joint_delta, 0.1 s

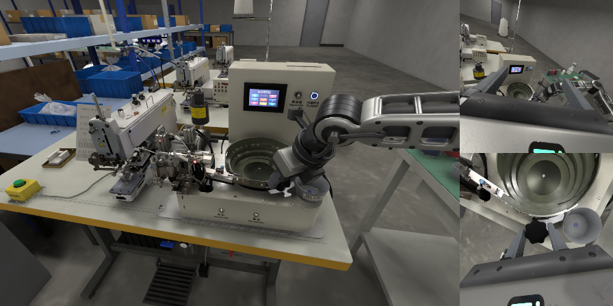R joints 107 30 -109 102 -94 56 39, 503 -49 945, 35 25 -90, 59 -81 0, 44. L joints 74 53 6 134 -93 89 40, 330 208 1326, 81 -58 -7, -57 -81 10, 110. Torso joints 370. Camera 127 14 1262, 82 13 -56, 16 -99 0

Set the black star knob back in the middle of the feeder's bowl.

R453444542328600505253490
